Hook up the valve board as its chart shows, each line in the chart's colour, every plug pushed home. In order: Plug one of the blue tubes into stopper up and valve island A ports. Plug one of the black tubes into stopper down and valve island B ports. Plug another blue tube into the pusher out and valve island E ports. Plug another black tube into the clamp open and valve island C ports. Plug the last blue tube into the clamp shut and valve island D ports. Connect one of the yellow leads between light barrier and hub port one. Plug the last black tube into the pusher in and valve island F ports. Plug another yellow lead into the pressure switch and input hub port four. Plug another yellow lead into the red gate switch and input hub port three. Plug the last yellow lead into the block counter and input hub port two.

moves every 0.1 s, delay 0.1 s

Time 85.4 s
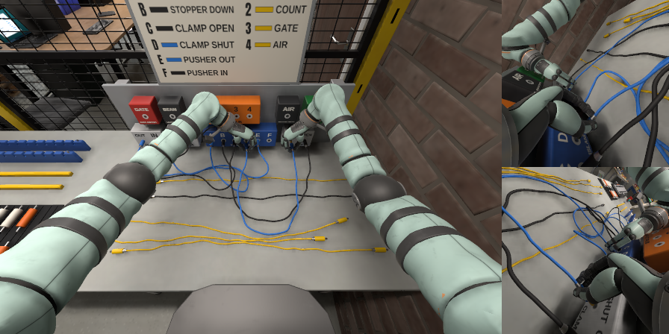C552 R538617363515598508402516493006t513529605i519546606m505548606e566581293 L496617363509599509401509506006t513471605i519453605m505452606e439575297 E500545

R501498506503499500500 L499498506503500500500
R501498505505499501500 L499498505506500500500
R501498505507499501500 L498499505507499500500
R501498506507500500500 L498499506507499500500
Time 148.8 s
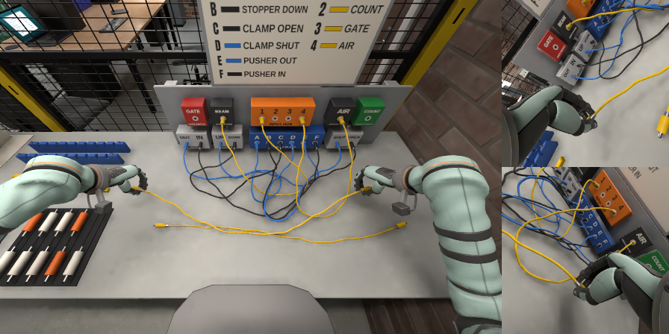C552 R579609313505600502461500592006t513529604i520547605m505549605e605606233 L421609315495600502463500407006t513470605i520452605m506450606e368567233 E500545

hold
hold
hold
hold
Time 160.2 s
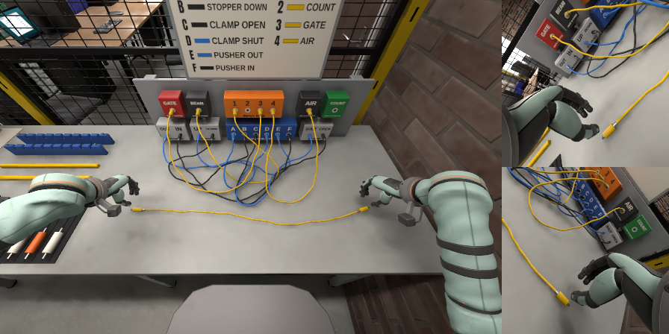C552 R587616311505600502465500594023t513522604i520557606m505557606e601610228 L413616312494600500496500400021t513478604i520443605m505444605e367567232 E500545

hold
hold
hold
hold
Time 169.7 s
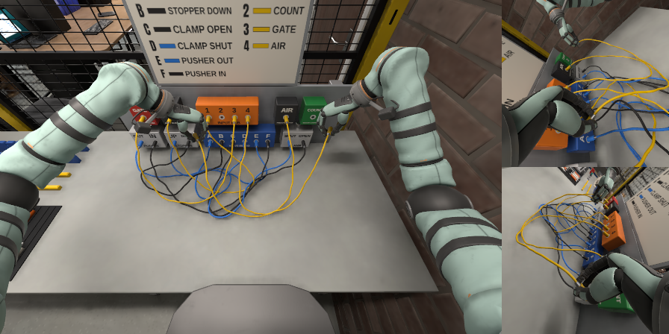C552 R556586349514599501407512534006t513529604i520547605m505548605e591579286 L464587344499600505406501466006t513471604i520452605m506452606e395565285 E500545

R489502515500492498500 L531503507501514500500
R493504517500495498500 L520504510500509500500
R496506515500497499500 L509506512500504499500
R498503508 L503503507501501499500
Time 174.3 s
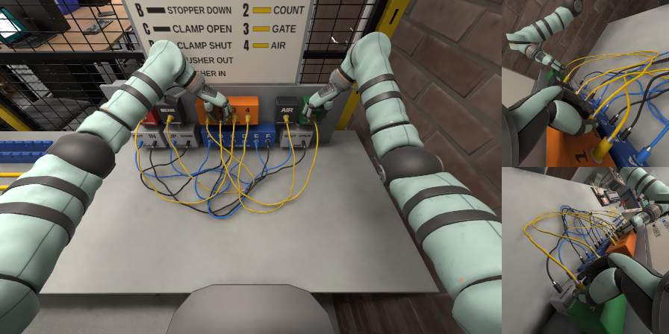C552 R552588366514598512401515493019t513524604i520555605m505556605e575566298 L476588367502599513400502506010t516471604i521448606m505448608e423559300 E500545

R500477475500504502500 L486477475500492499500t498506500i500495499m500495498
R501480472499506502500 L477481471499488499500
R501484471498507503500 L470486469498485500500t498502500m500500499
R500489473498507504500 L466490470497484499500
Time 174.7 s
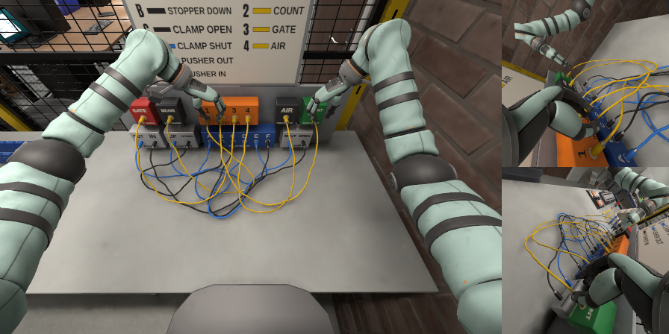C552 R552579357513598512401514499023t513522604i520557605m505557605e583569295 L470579358501599513400502494022t514477604i520443605m505443606e409559295 E500545

R500492475498507504500 L463493472497483499500
R501493478498507504500 L461495473497483500500
R501494480498507504500e510508491 L459497473497483500500e464498466
R500495482498507504500 L458499474497483499500i500501500
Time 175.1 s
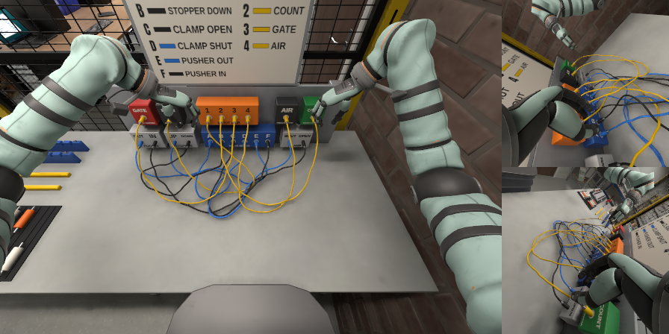C552 R552575347510599509401509509022t513522604i520557605m505557605e593572289 L454576345499599511405502469022t513478604i520443605m505443606e390558282 E500545

R500495484499507504500 L457500475498484499500
R501496486499507503500 L457501476498484500500
R501497487498507503500 L459501477497485500500
R501497489498506503500 L464501480498487500500
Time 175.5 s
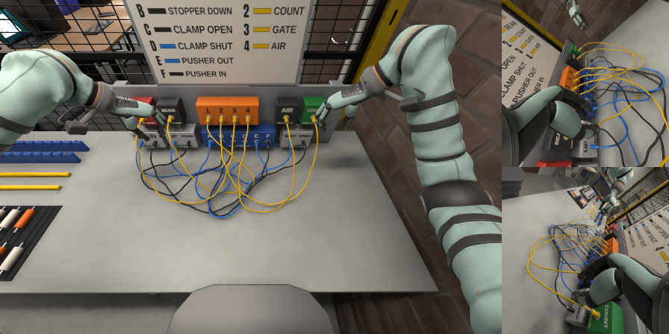C552 R552574340505600507402504520022t513522604i520557605m505557605e597576285 L435577335497600508416502446022t513478604i520444605m505443606e375555264 E500545

R501497492499505502500 L468501483498488500500
R501498494500504502500 L474501486498491500500
R501498495500502502500 L482501490499493500500
R501499497499501501500 L491500494
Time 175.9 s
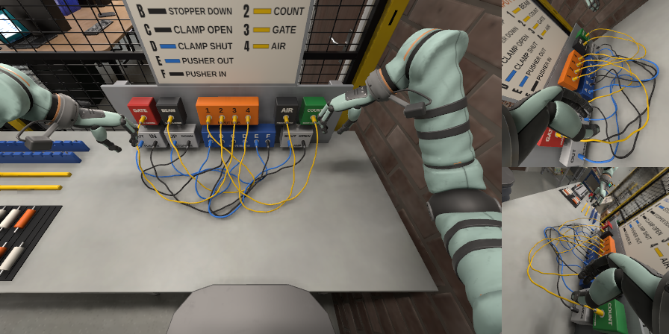C552 R552573337502600506404501528022t513522604i520557605m505557605e600577283 L421578328497600504427501432022t513478604i520444605m505443606e368548250 E500545

L497499497
hold
hold
hold
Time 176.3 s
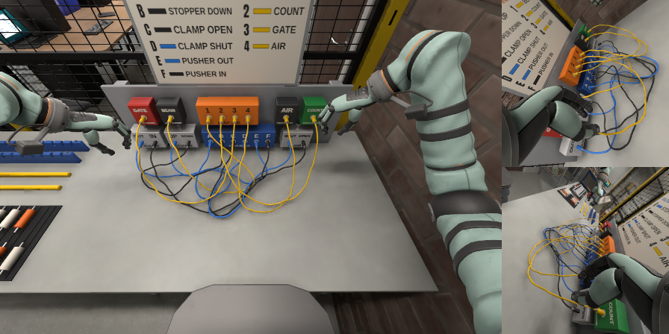C552 R552573336501600505404500529022t513522604i520557605m505557605e600577282 L418578326497600504429501430022t513478604i520444605m505443606e367547247 E500545

hold
R501498498 L501498498
L501498498
hold
hold
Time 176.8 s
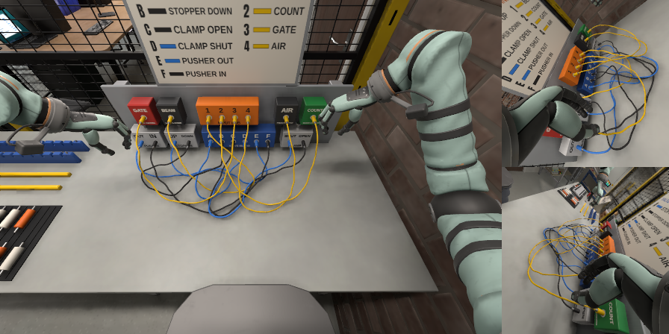C552 R552573336502600505404500529022t513522604i520557605m505557605e600577282 L418578326497600504429500430022t513478604i520444605m505443606e367546247 E500545

hold
hold
hold
hold
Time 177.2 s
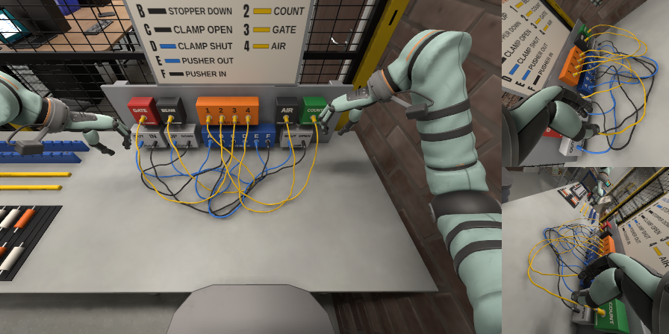C552 R552573336502600505404500529022t513522604i520557605m505557605e600577282 L418578326497600504429500430022t513478604i520444605m505443606e367546247 E500545

hold
hold
hold
hold
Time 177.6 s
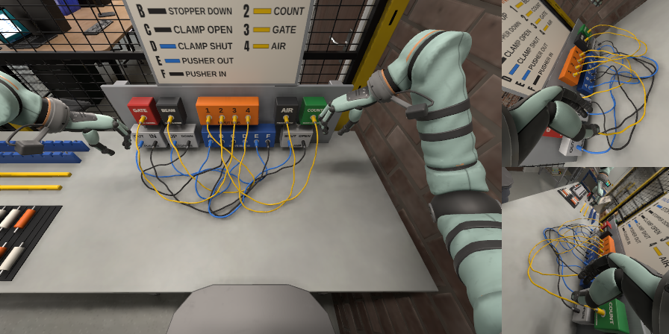C552 R552573336502600505404500529022t513522604i520557605m505557605e600577282 L419578326497600504429500430022t513478604i520444605m505443606e367546247 E500545

done
